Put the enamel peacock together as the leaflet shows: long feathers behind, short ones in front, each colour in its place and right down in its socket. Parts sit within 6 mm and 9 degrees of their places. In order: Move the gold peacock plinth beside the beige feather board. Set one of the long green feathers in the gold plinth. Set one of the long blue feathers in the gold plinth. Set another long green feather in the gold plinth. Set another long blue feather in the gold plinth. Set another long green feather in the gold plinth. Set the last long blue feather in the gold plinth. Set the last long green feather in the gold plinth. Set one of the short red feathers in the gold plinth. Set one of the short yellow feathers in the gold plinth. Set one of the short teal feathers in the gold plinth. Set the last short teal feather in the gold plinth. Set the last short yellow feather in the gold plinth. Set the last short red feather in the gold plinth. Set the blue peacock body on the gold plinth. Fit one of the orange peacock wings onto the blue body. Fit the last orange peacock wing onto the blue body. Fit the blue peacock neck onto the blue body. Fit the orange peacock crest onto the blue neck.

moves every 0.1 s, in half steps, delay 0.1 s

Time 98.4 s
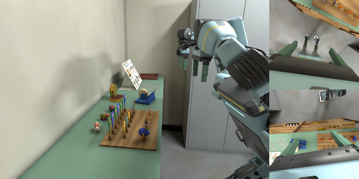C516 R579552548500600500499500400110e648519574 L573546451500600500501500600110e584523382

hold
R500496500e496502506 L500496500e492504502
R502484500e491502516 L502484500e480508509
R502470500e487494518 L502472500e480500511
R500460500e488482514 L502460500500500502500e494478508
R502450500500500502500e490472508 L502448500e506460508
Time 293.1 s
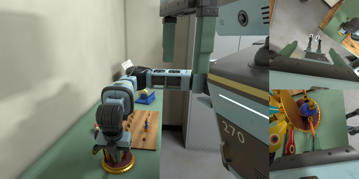C516 R484611394504596528599500485004e503545453 L520512329500600500480500598110e555491269

R500500500
hold
hold
hold
hold
hold
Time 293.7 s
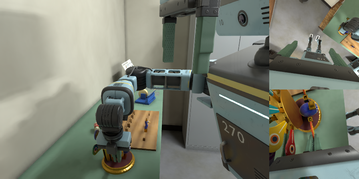C516 R484611394504596527599500485004e502545453 L520512329500600500480500598110e555491269

R500500500500500500518
hold
hold
hold
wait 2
R500480500
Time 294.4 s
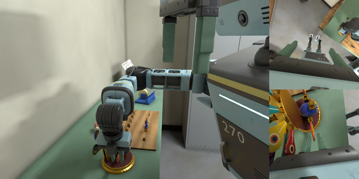C516 R484611394504596528599500485022e502545453 L520512329500600500480500598110e555491269

R502458506500500500510
R511444526496500500500
R522446551494500500500
R530460573494500502500
R535480587492500500500
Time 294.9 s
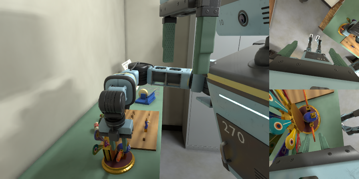C516 R487600400503597525599500485032e505540461 L520512329500600500480500598110e555491269

R537490593490500500500e563496604
R539496593492500500500e571498600
R539500593492500500500e579504591
R537502593492500500500
R537504593492500500500
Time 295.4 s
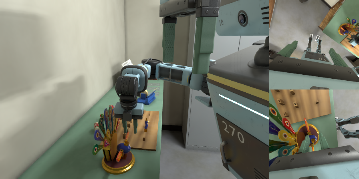C516 R497597425502599517599500485032e523540488 L520512329500600500480500598110e555491269

R537508593492498500500
R537512593492500502500
R539514591490500502500
R539516593492500500500
R537516593492500500500
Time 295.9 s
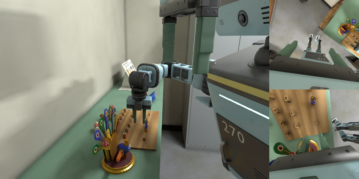C516 R507599451501600508599500486032e554544508 L520512329500600500480500598110e555491269

R535516589492500502500
R533516581492500502500e602514511
R526512565494500500500e580514505
R517508543496500500500
R509504522
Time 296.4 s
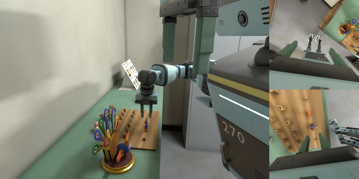C516 R516604474500600500599500486032e583548513 L521512329500600500480500598110e555492269

hold
R500500500
hold
hold
R496512500
R492524500
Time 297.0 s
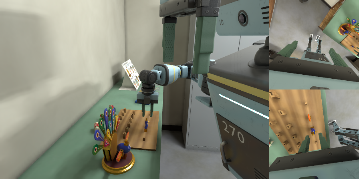C516 R517604476500600500599500486032e586548513 L520512329500600500480500598110e555491269

R492526500
R496522500
R498512500
hold
hold
